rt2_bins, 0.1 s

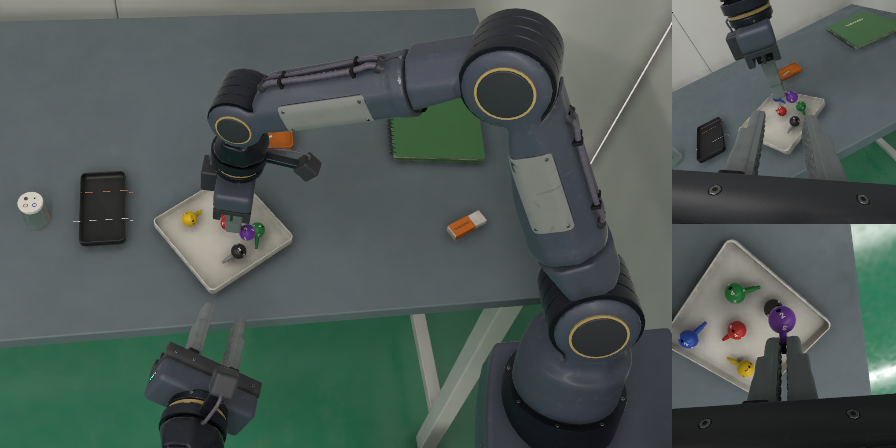R 476 -411 108, 6 5 -100, 20 98 7, 4. L 503 -218 196, -24 -93 -27, -85 34 -40, 30. Camera 506 208 1091, -14 -52 -84, -99 13 9

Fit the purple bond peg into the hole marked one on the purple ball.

0 126 128 131 137 134 92 255 128 126 128 128 125 126 186
